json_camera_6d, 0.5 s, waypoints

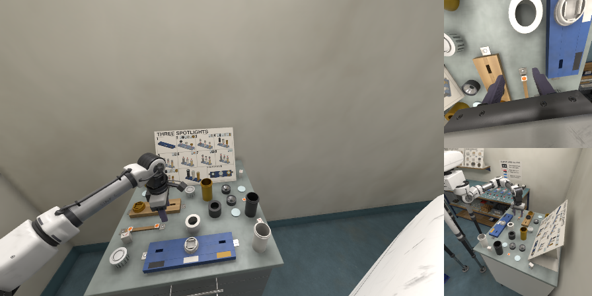R -220 246 578, 0 86 51, 20 50 -85, 59. Base. Camera 1485, 0 -86 -51
{"arm": {"position": [-0.220, 0.246, 0.578], "rotation": [0.980, -0.100, 0.170, 0.198, 0.495, -0.846], "gripper": 0.059}, "base": [0.000, 0.000, 0.000]}

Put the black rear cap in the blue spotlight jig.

{"arm": {"position": [-0.289, 0.218, 0.633], "rotation": [0.991, -0.067, 0.113, 0.132, 0.511, -0.849], "gripper": 0.059}, "base": [0.000, 0.000, 0.000]}
